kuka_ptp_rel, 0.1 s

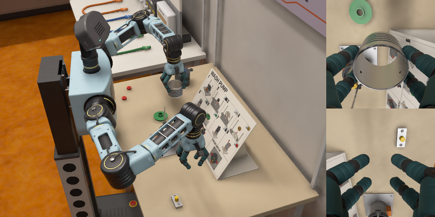R joints 105 84 -91 118 -82 102 24, 386 -364 205, 0 0 -100, -99 -17 0, 27, tips 19 -22 131, 19 21 131, -19 21 131, -19 -21 131. L joints 105 39 -89 114 -76 95 86, 397 103 215, 1 1 -100, 98 17 1, 53, tips 19 35 131, 19 -35 131, -19 -35 131, -19 35 131. Torso joints 703. Base. Camera 179 -1376 1277, 8 78 -62, 99 -14 -4

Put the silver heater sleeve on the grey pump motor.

R: PTP_REL {A1 -0.06, A2 0.04, A3 -0.05, A4 0.05, A5 -0.06, A6 -0.09, A7 -0.01}
R: GRIP(27.5)
L: PTP_REL {A1 1.03, A2 -3.66, A3 0.54, A4 -0.75, A5 1.33, A6 -0.25, A7 3.03}
L: GRIP(38.4)
